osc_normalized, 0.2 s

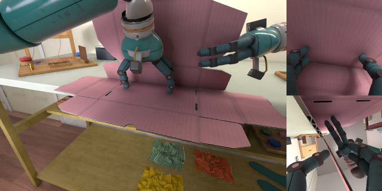R 541 -8 881, -19 95 -25, -98 -17 9, 38, tips 0 -18 142, 12 38 146, -12 38 146. L 523 119 801, 43 0 -90, -8 100 -4, 106, tips 0 62 145, 12 -62 147, -12 -62 146. Base. Head 17 25. Camera 182 27 935, 86 26 -43, 29 -96 0

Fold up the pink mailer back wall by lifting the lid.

[0.131, 0.000, 0.037, 0.014, 0.211, -0.023, 0.27, 0.000, -0.051, 0.009, 0.000, 0.000, 0.000, 0.000, 0.000, 0.000, 0.000, 0.000, 0.000, 0.000, 0.000, 0.000, -0.71, 0.000, -0.010, -0.002, 0.000, 0.000, 0.000, 0.000, 0.000, 0.000, 0.000, 0.000, 0.000, 0.000, 0.000]
